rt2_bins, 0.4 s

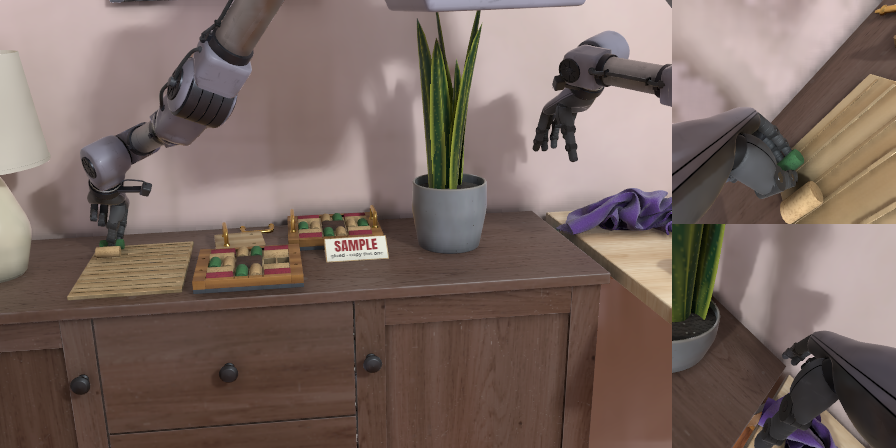R 301 -328 185, 0 1 -100, 100 0 0, 96, tips 15 -12 123, 26 105 124, 5 106 125, -16 106 122, -40 102 103. L 546 550 26, 4 21 -98, -98 19 0, 17, tips 15 -30 124, 22 -62 126, 5 -62 125, -11 -40 64, -27 -38 58. Base. Camera -1003 505 499, 92 -26 -29, -28 -96 -3

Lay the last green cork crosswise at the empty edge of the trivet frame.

0 128 128 128 128 128 128 0 128 128 128 128 128 128 128 128 128 128 128 128 128 128 128 128 128 131 128 128 126 249 128 128 128 127 129 128 128 128 128 128 128 126 128 128 127 128 128 128
